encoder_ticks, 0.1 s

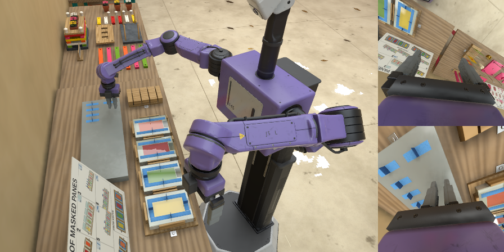R joints 88 77 72 71 -58 -85 -43, 473 -590 42, 0 1 -100, -86 51 1, 18. L joints 155 35 30 76 -3 -117 54, 520 334 423, 0 0 -100, 0 100 0, 94. Torso joints 806. Base. Camera 765 673 1054, -38 -63 -68, -87 49 2
3054,2923,2863,2852,1384,1084,1564,18,3817,2449,2392,2912,2019,719,2664,94,806,0,0,2048

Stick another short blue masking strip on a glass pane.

3016,2884,2881,2683,1433,1081,1323,18,3816,2448,2392,2910,2020,718,2664,94,806,0,0,2048
